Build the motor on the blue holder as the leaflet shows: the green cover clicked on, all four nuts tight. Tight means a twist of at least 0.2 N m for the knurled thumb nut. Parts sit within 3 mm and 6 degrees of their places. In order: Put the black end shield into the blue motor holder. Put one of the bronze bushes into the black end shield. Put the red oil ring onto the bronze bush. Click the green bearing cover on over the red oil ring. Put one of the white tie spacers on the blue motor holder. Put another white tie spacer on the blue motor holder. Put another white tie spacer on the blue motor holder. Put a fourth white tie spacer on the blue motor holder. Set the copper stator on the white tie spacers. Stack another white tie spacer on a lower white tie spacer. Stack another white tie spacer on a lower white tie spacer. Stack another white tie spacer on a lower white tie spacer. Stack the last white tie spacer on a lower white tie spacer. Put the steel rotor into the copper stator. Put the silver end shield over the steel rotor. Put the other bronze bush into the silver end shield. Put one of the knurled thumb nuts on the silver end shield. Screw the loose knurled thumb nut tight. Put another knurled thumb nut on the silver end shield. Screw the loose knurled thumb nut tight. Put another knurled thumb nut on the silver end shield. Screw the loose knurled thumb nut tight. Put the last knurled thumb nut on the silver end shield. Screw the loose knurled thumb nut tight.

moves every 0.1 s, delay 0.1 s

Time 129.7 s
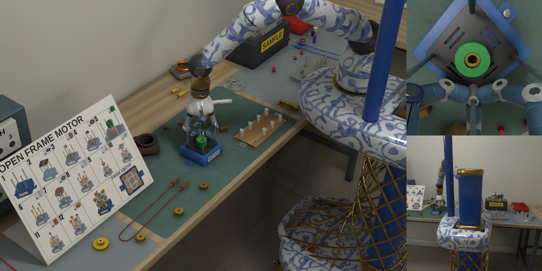C538 R497798638499600499408499539007t500487632i510505632m491505632e560681640

Rt500499500i501501500m499500500
R500498500t500499500i501501500m499501500
Rt500498500i502501500m498501500
R500496500t500497500i502501500m498502500
R500483500t500494500i505503500m494504500
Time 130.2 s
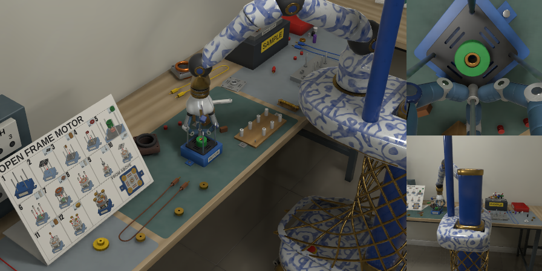C538 R497797638498600499408499539013t500484632i512507632m489506633e560680640

R500467500t500496500
R501456501t500498500
R504452501
R517460505500502499500
R532472510500504499500
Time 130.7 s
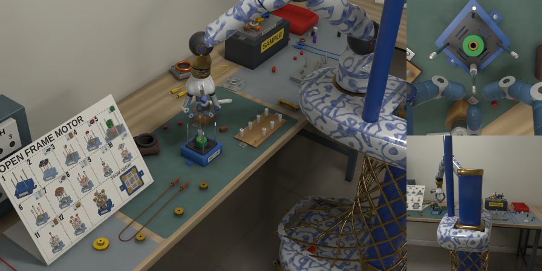C538 R500776639498600498408499540023t500480632i517509632m484509633e570667642

R543485513501505499500
R549496515501505498500
R550505515501505498500
R548513514500505498500e521486504
R538526511500504499500
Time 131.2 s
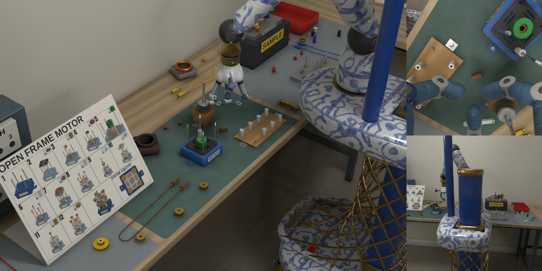C538 R525775646499600499412499548023t500480632i517509632m483509633e585654646

R525537508501503499500
R512542504
R504538501500501499500
R501523501
R500507501
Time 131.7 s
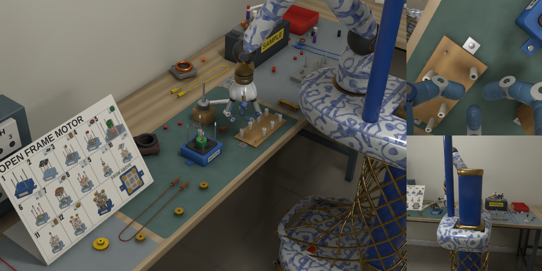C538 R532793649500600500414500551023t500480632i517509632m483509633e576661645

hold
hold
R500515500i501501500m499501500
R500530500
R499530500
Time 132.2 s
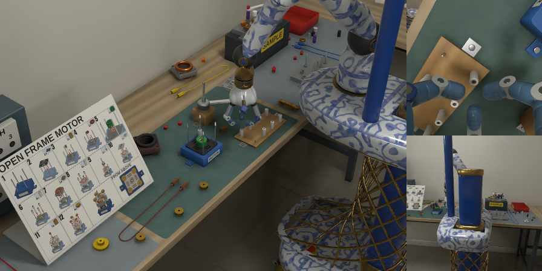C538 R532800649500600500414501551024t500480632i517510632m483510633e571665645

R500521500
R501511500
hold
hold
hold
Rt500505500i496497500m504497500
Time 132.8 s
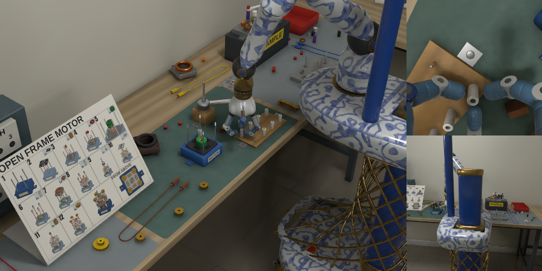C538 R532806649500600500414500551024t500480632i518510632m483510633e567669645

hold
Ri496497500m504497500
Rt500504500i496498500m505498500
Ri496498500m505498500
Rt500504500i496498500m505498500
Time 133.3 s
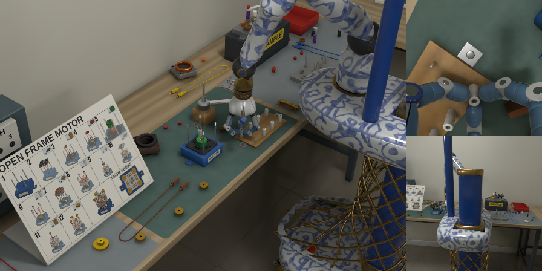C538 R532806649500600499414500551011t500487632i512507633m489507633e567669645

Rt500499500i498499500m502498500
Rt500502498i496498497m504498497
Rt500505496i492496493m508495493
Rt500508495i490494491m510494491
R500493500i490495493
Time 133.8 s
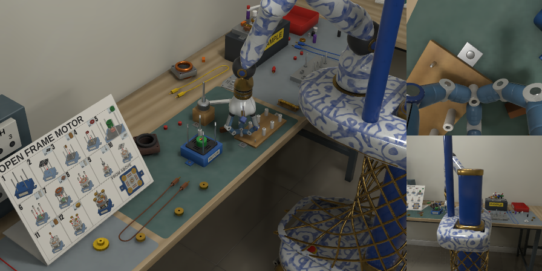C538 R532806648500600499414500551007t500488632i510506631m491505632e567669645

R500482500i491495494m509496494
R500469500
R501458501
R497454498500502500500i491494494
R489454494501506500500
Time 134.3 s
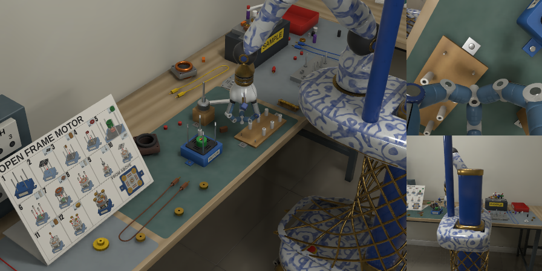C538 R532788648499600499415500552007t500488632i510506632m491505632e579658645

R478459489501508499500
R468468483500509499500
R461476480500510499500e492510485
R457482478500510500500
R455488477500510500500
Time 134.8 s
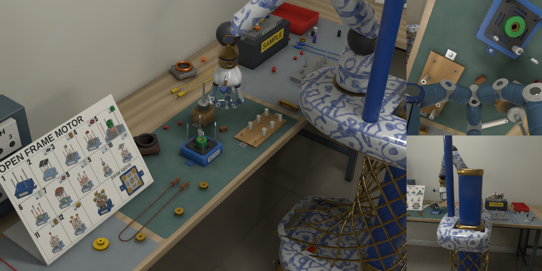C538 R514771639500600500425500566007t500488632i511506632m491505632e580660640

R455492477500510500500
R455496477500509501500
R456500477500509501500
R464507481500508501500
R477515488499506501500
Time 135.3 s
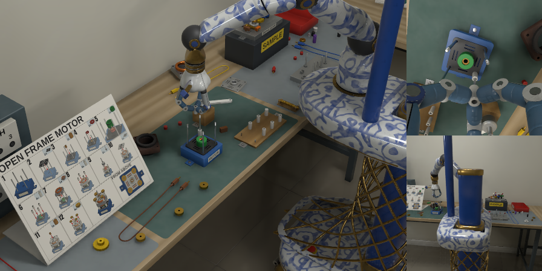C538 R491771627501600501438500578007t500488632i511506632m491505632e566676633

R489514494
R496507498
R499502500
hold
hold
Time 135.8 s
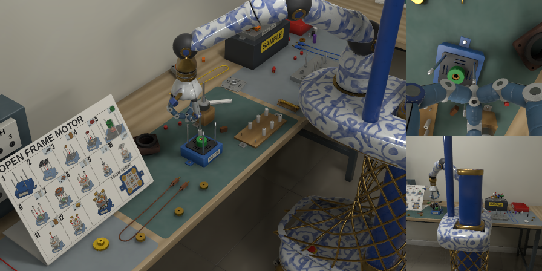C538 R488774626500600500440500580007t500488632i511506632m491505632e563680633

R500501500
R500503501500500501500
R500504501
R500504501
R500505500
R500505500
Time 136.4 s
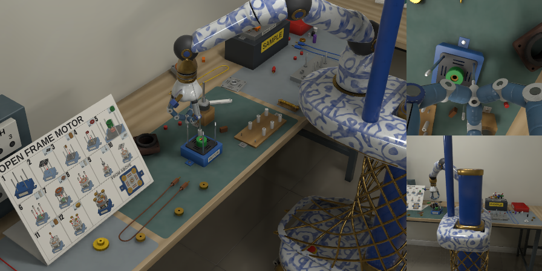C538 R488776626499600500440500580007t500488632i511506632m491505632e563680633

R500505500
R500505500
R500504500
hold
hold
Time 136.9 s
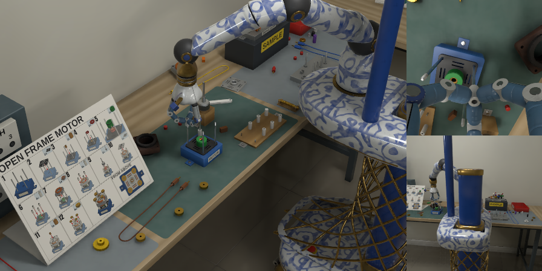C538 R488779626499600500440500580007t500488632i510506632m491505632e563681632

hold
R500517500
R500534500
R499537500
R499533500
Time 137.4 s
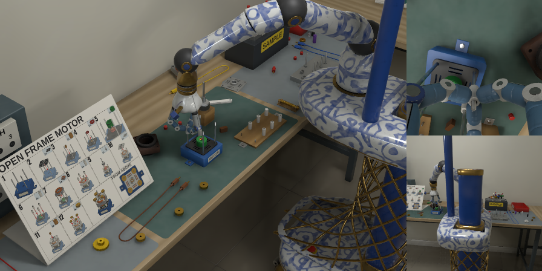C538 R488790626500600500440500580007t500488632i510505632m491505632e560687632

R499526501e495515495
R499517500e497510496
R500508500
hold
hold
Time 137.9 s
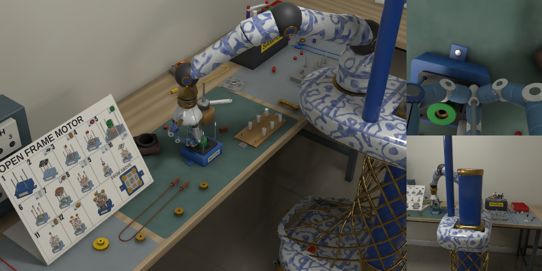C538 R488798626499600500440500580007t500488632i510505632m491505632e558691630

Rt500505496i494495495m506496496
Rt500502499i498498499m502499499
R499499500t500499500i501500500m499500500
R500498500t500499500i501501500m499501500
R500498500t500498500i502501500m499501500
R500496500t500498500i502501500m498502500
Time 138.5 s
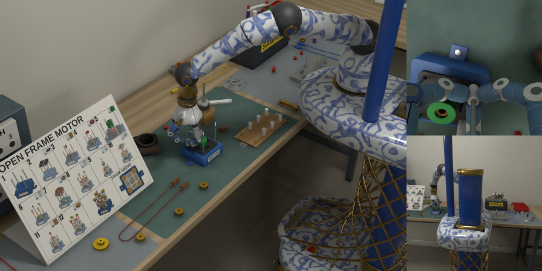C538 R488798626499600500440500580011t500486632i512506632m489506632e558691630

R500482500t500495500i505503500m495504500
R501467500
R501455501
R503452502500502500500m498501500
R516463509500508500500
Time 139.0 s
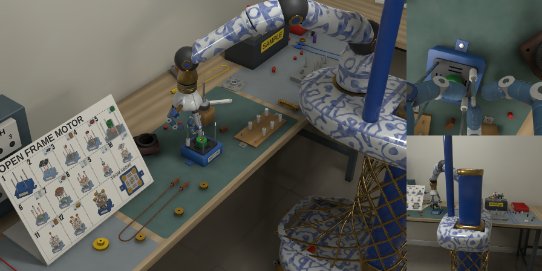C538 R488780626499600499441500580022t500481632i517509632m484510632e563681632

R529479518500514499500
R537490523500517499500i500501500
R540497526500519499500
R541501525500519499500e523478502
R540504525500518498500
